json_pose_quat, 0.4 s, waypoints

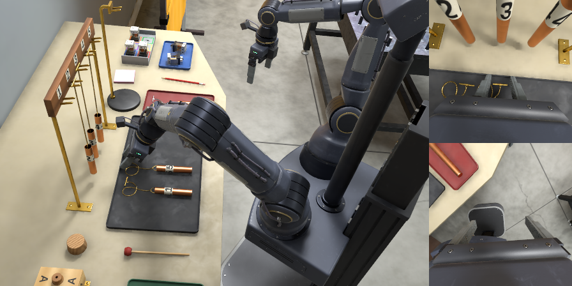R 391 -212 154, 0 0 -100, 0 -100 0, 110. L 549 296 21, 42 30 -86, 58 -82 0, 41. Camera -98 844 966, 36 -60 -72, -81 -58 8
{"right": {"position": [0.391, -0.212, 0.154], "rotation": [0.000, 1.000, 0.001, -0.001], "gripper": 0.110}, "left": {"position": [0.549, 0.296, 0.021], "rotation": [0.083, -0.918, -0.292, -0.256], "gripper": 0.041}}

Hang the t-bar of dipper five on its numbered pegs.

{"left": {"position": [0.544, 0.292, 0.019], "rotation": [0.044, -0.943, -0.301, -0.132]}}
